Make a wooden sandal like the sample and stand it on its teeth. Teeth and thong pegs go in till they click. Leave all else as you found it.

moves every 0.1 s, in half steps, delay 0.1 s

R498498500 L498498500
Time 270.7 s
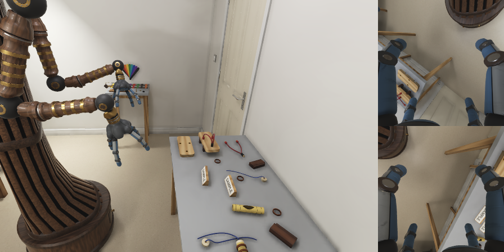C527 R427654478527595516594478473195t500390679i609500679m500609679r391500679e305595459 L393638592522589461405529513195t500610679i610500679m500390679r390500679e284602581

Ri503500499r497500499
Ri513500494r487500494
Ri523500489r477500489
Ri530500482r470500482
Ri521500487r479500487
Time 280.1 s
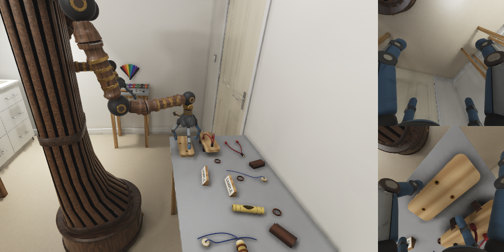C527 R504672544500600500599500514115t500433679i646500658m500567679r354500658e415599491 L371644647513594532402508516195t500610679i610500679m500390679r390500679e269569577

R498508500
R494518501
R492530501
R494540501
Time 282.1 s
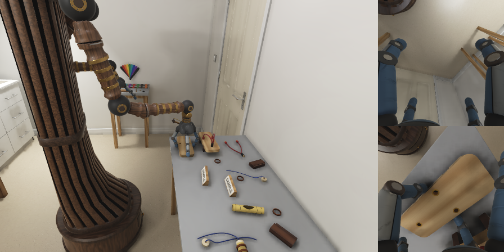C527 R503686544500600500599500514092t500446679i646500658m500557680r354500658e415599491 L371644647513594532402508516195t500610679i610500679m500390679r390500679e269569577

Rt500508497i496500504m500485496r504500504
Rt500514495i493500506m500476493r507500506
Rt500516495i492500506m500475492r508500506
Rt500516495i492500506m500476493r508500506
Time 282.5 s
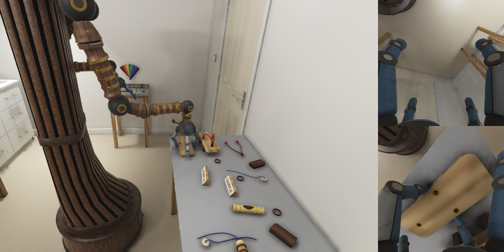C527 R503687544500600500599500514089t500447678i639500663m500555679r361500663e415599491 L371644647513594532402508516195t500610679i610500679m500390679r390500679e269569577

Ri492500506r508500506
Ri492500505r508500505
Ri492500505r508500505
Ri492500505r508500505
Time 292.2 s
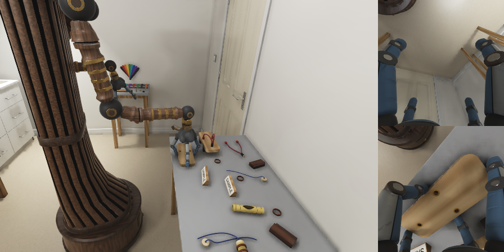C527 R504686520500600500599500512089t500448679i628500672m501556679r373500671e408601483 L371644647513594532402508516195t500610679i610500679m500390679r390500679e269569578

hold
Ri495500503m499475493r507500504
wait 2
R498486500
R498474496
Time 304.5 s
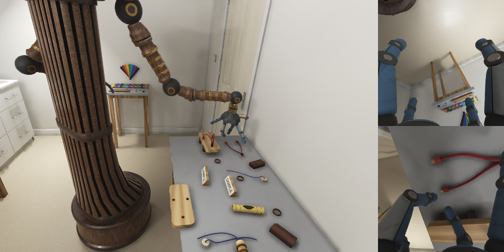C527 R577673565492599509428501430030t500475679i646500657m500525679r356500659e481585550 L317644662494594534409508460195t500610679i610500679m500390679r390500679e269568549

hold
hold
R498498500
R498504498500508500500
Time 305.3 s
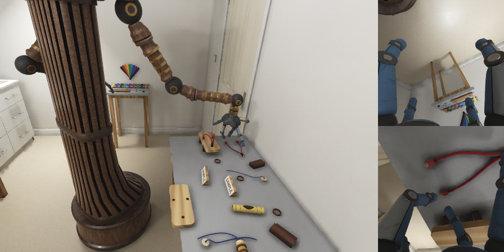C527 R578677563494599510414500449030t500475679i646500657m500525679r356500659e481586550 L317644662494594534409508460195t500610679i610500679m500390679r390500679e269569549

R499540490500534498500
R498534496500514498500
R498524498
R498512500
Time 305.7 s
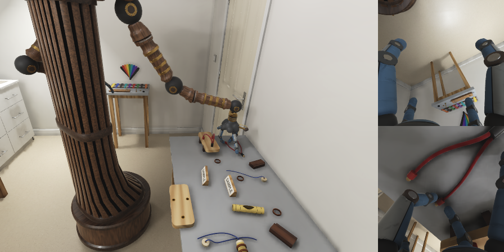C527 R578686561496599511405500470030t500475679i646500657m500525679r356500659e481585550 L317644662494594534409508460195t500610679i610500679m500390679r390500679e269569549

hold
hold
hold
Rt500504500m500496500r498500498
hold
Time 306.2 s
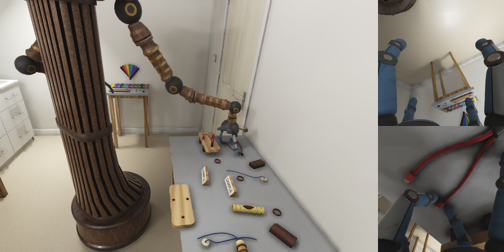C527 R578687561497599511405500470029t500476678i646500657m500524678r356500659e481585550 L317644662494594534409508460195t500610679i610500679m500390679r390500679e269569549

Rt500505500m500496500
Rt500504500m501496500
Rt500504500m501496500
Rt500504500m500496500
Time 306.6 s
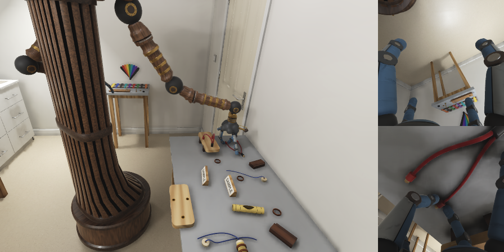C527 R578687561497599511405501470018t500482679i646500657m500519678r357500660e481585550 L317644662494594534409508460195t500610679i610500679m500390679r390500679e269569549

Rt500504500m500496500
Rt500504500m500496500
R496504498t500501499i499500501m500497499r498500498
Rt500504497i495500504m500493496r501500500
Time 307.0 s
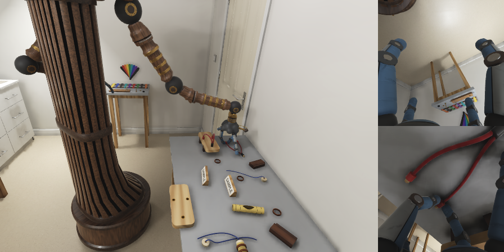C527 R578686561497599511405501470012t500485679i646500657m500517679r357500660e481585550 L317644662494594534409508460195t500610679i610500679m500390679r390500679e269569549

Rt500507495i493500506m500489493r505500504
Ri492500506r507500506
R496498498i492500506r506500504
R494490499i492500506r505500503
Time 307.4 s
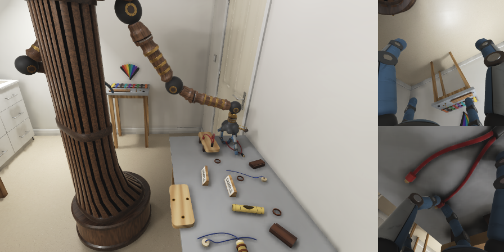C527 R578687561497599511405501470010t500485678i638500664m500515677r365500667e481585550 L317644662494594534409508460195t500610679i610500679m500390679r390500679e269569549

R496472498t500508496i492500505m500491495r505500503
R500446498500496496500i492500505r508500505
R503422494499492492500i492500505r508500505
R507402489499488486500i492500505r507500504
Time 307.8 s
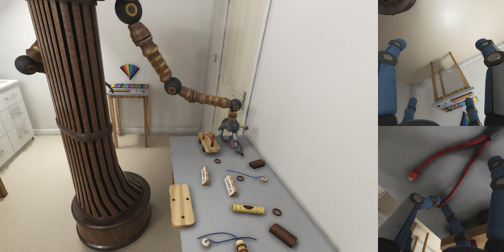C527 R579679561499599511405503468010t500485678i628500670m500515677r373500672e476588550 L317643662493594534409508460195t500610679i610500679m500390679r390500679e269569549

R511388485498482482500i491500505
R513380483496480478500i492500504r503500501
R515376483494478476500
R515374483492478477500i496500502r503500501e485508487
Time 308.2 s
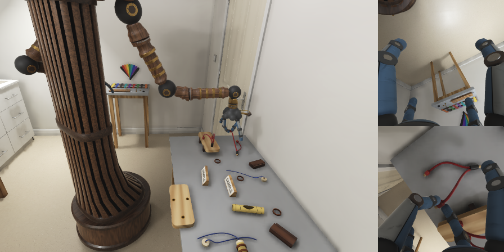C527 R582654558513599509412516455010t500485678i618500676m500515677r379500675e468592548 L317644662493594534409508460195t500610679i610500679m500390679r390500679e269569549

R516374480492478477500r504500502e495504488
R514376481492478477500e499502494
R514378481492478479500e506500497
R514380477490480479500
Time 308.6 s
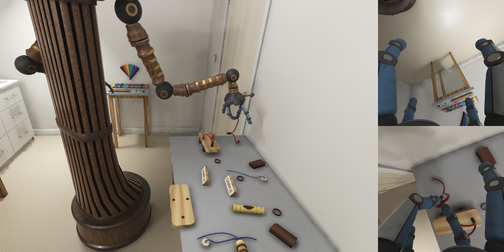C527 R586627554530595507425528440010t500486678i615500677m500515677r383500677e467593547 L317644662494594534409508460195t500610679i610500679m500390679r390500679e269569549

R509392465488480479500
R497418448488478483500
R485448425489478489500
R475474404490478495500
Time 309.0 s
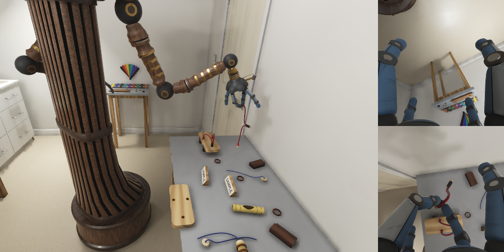C527 R588606544542591505440532427010t500486678i615500677m500515677r383500677e468593544 L317644662494594534409508460195t500610679i610500679m500390679r390500679e269569549

R468490390492478497500
R466498387492478497500
R466500387490478497500
R466498391490478497500
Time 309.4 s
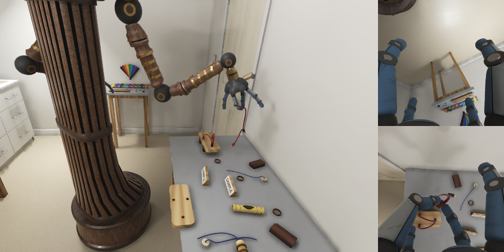C527 R581604520544590506455528415010t500486678i615500677m500515677r383500677e464596536 L317643662494594534409508460195t500610679i610500679m500390679r390500679e269569549

R464498389490478499500
R464500389490478499500
R464498389490478497500
R464498389490478497500
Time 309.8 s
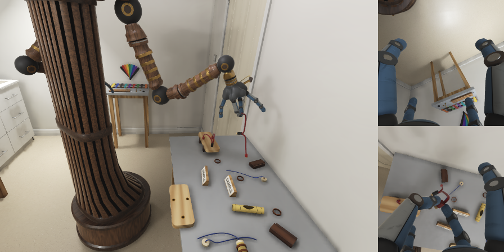C527 R574604496544589507471522407010t500486678i615500677m500515677r383500677e464596529 L317644662494594534409508460195t500610679i610500679m500390679r390500679e269569549

R466498389488478497500
R466498391488478497500
R464498389490480497500m501492496r501500500e512492459
R464498389490480497500
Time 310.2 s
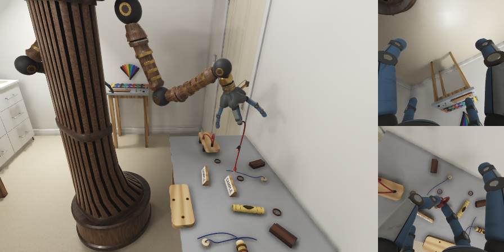C527 R567604471545589508489514402010t500486678i615500677m500515677r384500677e467594521 L317643662494594534409508460195t500610679i610500679m500390679r390500679e269569549

R464498389488478497500
R466498391488478497500
R466498395490480497500
R467496403490482497500
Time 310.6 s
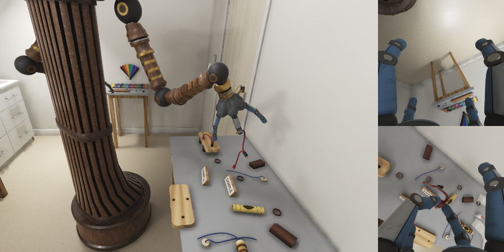C527 R560604446546588509506507400010t500486678i615500677m500515678r385500677e472591510 L317643662494594534409508460195t500610679i610500679m500390679r390500679e269569549

R473496418490484499500
R481498443492490499500
R489498471496494498500
R495498490498498500500
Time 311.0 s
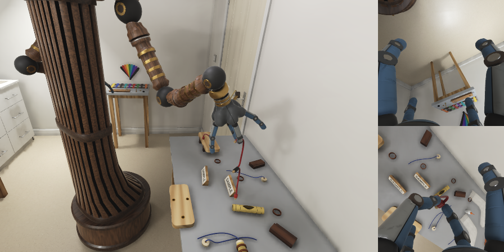C527 R555604429546588509517501401010t500486678i615500677m500515678r385500677e475588503 L317643661494594534409508460195t500610679i610500679m500390679r390500679e269569549

hold
hold
hold
R498498502m499491495
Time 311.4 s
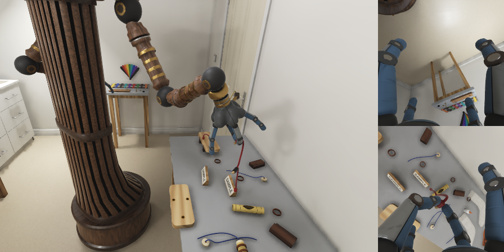C527 R554604429546588509517501402010t500486678i615500677m500515678r385500677e475588503 L317643662494594534409508460195t500610679i610500679m500390679r390500679e269569549

R498498504
hold
hold
hold
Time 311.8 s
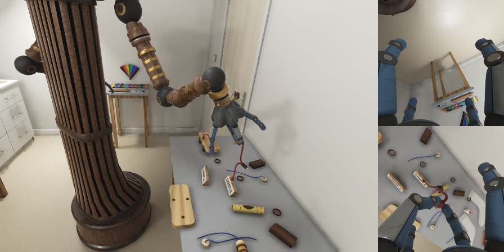C527 R554604429546588509517501402010t500486678i615500677m500515678r385500677e475588503 L317643662494594534409508460195t500610679i610500679m500390679r390500679e269569549

hold
hold
R500498504
R501498506 B499499499
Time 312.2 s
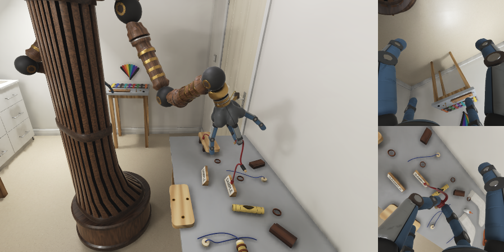C527 R554604429546588509517501402010t500486678i615500677m500515678r385500677e475588504 L317643662494594534409508460195t500610679i610500679m500390679r390500679e269569549

R501498510500498500500 B499498498
R501498512 B499498497
R501498516 B499498497
R502498522500498500500 B498497496
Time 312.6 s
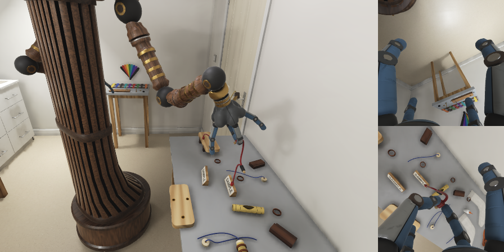C527 R555604429546588509518501402010t500486678i615500677m500515678r385500677e474588503 L318643661494594534408508461195t500610679i610500679m500390679r390500679e269569549

R502498524 B498496495
R504498526500498498500 B498495494
R507498530500496498500 B497495493
R507498532500496500500 B497494492
